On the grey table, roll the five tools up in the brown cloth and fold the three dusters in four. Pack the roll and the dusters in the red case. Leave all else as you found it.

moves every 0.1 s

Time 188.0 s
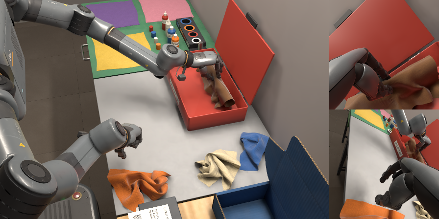C545 R474717424500600501535499594018t517523623i526570625m506544575r487540567e447621329 L554716515552585513418553479010t516479624i523453624m506451625r487446620e427668532

L499503500501500499500
L498506499
L498508499500500498500
L497509499500500498500
L494508500
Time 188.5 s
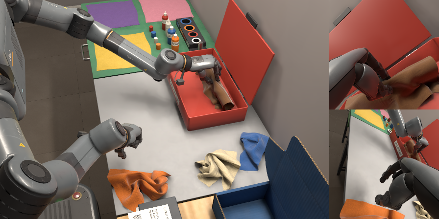C545 R474717424500600501535499594018t517523623i526570625m506544575r487540567e447621329 L553720514554583513419555479010t516479624i523453624m506451625r487446620e426671530

L493506498e497500505
L491504498500500501500e496499506
L490502499e494501506
L490502497499500501500e494502506
L490503498499500502500
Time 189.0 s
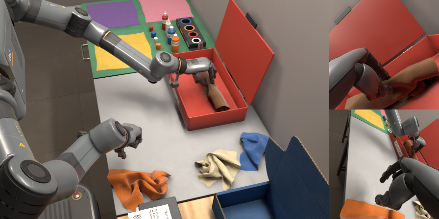C545 R474717424500600501535499594018t517523623i526570625m506544575r487540567e447621329 L548722513552584513419554479010t516479624i523453624m506451625r487446620e423671533

L491502498500500502500
L491501497500500503500
L490501498499500504500
L490502498499500505500
L490502497499500505500
